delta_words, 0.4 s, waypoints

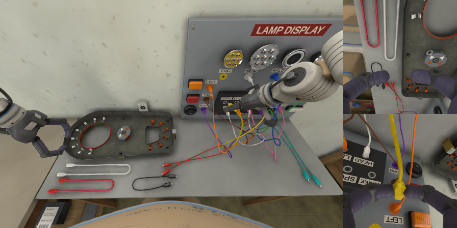R 224 364 330, -23 85 47, -91 -2 -40, 8, tips 0 -13 129, 0 12 129. L -348 400 203, 29 96 4, -13 0 99, 26, tips 0 22 130, 0 -21 131. Base. Head 0 50. Camera 1471, 0 77 64, 100 0 0

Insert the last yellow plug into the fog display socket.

R left 4 up 26 away 78 tipaway 6 cw 22 tipleft 1 close 8t500517487i500474482 L left 1 open 1t500500500i500500500
